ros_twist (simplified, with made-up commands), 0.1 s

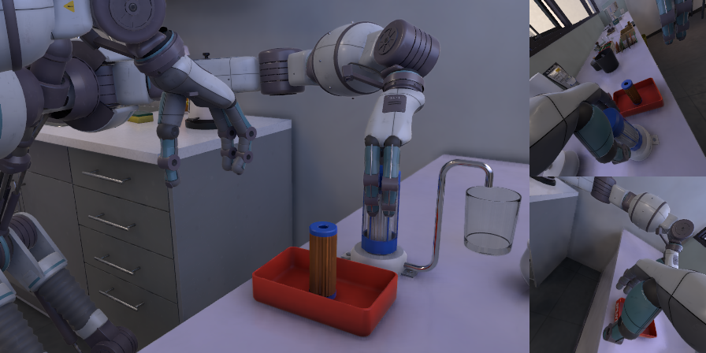R 594 -215 192, -1 0 -100, 45 89 0, 85, tips 21 5 154, 30 111 155, 6 111 155. L 838 -76 125, -1 0 -100, -3 100 0, 72, tips 21 -12 153, 30 -105 155, 6 -104 154. Camera 907 -807 367, -33 90 -28, 94 34 -2

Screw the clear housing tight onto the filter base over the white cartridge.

right_twist: {linear: {x: 0.000, y: 0.000, z: 0.000}, angular: {x: 0.00, y: 0.00, z: 0.00}}
right_gripper: {position: 0.085}
right_thumb: {thumb_x: 0.000, thumb_y: 0.000, thumb_z: 0.000}
right_index: {index_x: 0.000, index_y: 0.000, index_z: 0.000}
right_middle: {middle_x: 0.000, middle_y: 0.000, middle_z: 0.000}
left_twist: {linear: {x: -0.001, y: 0.003, z: 0.000}, angular: {x: 0.03, y: -0.02, z: 1.41}}
left_gripper: {position: 0.074}
left_thumb: {thumb_x: 0.000, thumb_y: 0.000, thumb_z: 0.000}
left_index: {index_x: 0.000, index_y: 0.000, index_z: 0.000}
left_middle: {middle_x: 0.000, middle_y: 0.000, middle_z: 0.000}
